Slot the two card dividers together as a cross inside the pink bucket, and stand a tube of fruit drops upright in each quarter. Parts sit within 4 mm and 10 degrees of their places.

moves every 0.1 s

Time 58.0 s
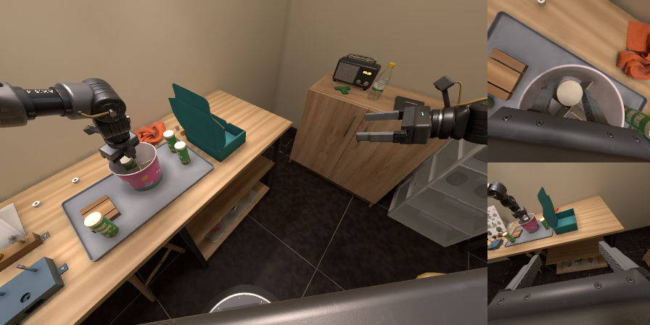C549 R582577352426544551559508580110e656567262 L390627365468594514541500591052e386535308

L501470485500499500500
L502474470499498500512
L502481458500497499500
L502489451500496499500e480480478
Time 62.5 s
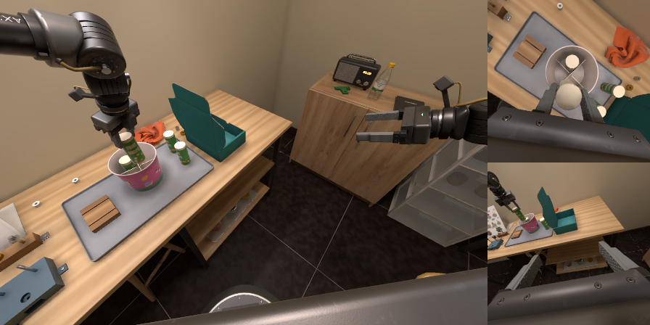C549 R582577352426544551559508580110e656567262 L408596360470595509530501595043e399506304

L506502518501501501500
hold
hold
hold
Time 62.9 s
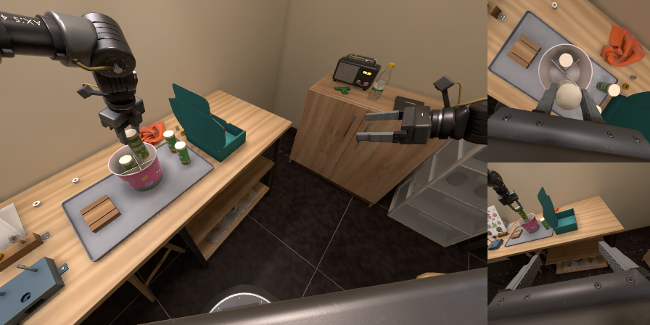C549 R582577352426544551559508580110e656567262 L409596364469595510531500595043e403508307

hold
L499517500
L498535499
L496549499
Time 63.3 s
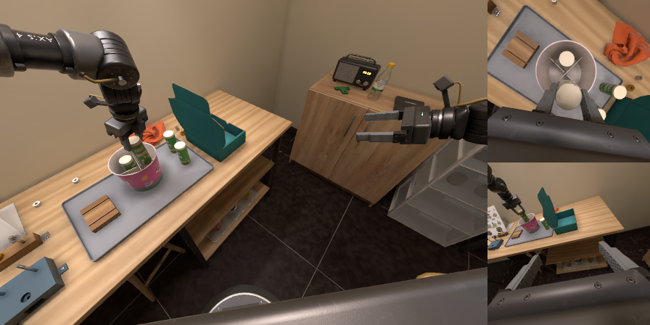C549 R582577352426544551559508580110e656567262 L408606363469595510531500595043e401512309

L496553501
L497551500
L498542500e494533508
L499529499e495525505
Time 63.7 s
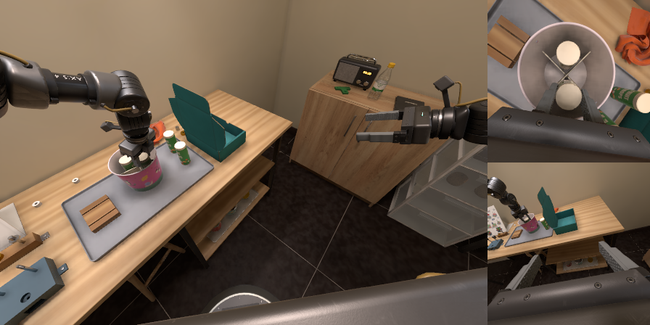C549 R582577352426544551559508580110e656566262 L407626363469595510531500595043e400526313

L499520499500500499509e497516503
L499510500
L500505500500500500500
hold
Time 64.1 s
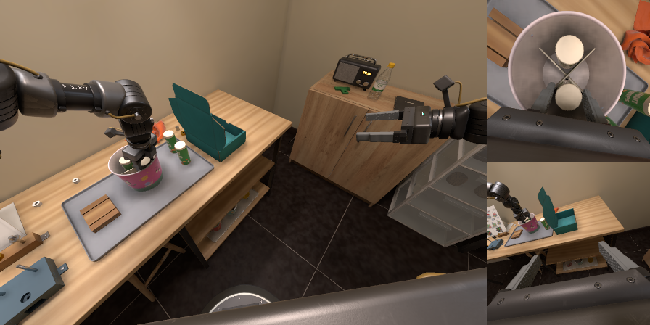C549 R582577352426544551559508580110e656566262 L407630364470595510531500595052e399531314

hold
hold
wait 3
L500487500
L500475501500502500500
